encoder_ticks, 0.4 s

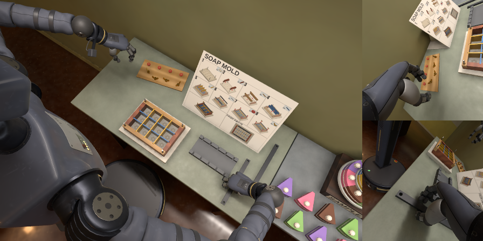R joints 44 55 -74 58 -62 72 61, 439 -397 15, 0 0 -100, -24 97 0, 29, tips 15 25 124, 24 69 125, 6 69 125, -10 40 66, -22 39 59. L joints 41 82 -62 123 62 -40 17, 441 300 202, 0 0 -100, -87 50 0, 37, tips 15 -21 125, 23 -72 126, 6 -73 125, -10 -40 66, -21 -39 60. Torso joints 880. Base. Camera 200 -334 1054, 25 28 -93, 75 -66 1
2553,2673,1208,2704,1345,2863,2745,29,15,25,124,24,69,125,6,69,125,-10,40,66,-22,39,59,2513,2978,1341,3444,2756,1593,2244,37,15,-21,125,23,-72,126,6,-73,125,-10,-40,66,-21,-39,60,880,0,0,2048

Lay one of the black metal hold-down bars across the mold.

2552,2672,1208,2701,1346,2864,2741,24,15,30,124,24,65,125,6,64,125,-10,41,66,-21,39,59,2514,2978,1341,3444,2756,1592,2244,36,15,-21,125,23,-72,126,6,-73,125,-10,-40,66,-22,-39,59,880,0,0,2048
